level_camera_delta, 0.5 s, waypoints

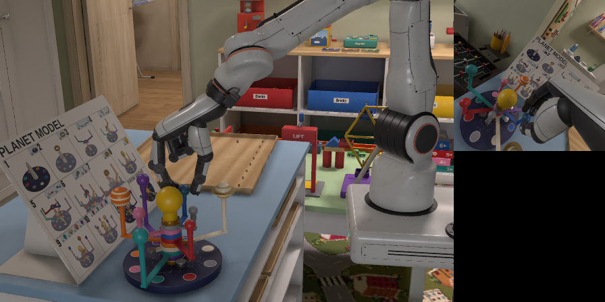R -98 443 1056, 0 100 -1, -99 0 16, 23, tips 21 43 177, 35 86 179, 9 88 179, -15 60 80, -31 59 72. Base. Camera 590, -1 33 94, 100 2 0

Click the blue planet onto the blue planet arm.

R501493500500500500506t500498500i499506499m500502500r500497512l501497509 B500500500
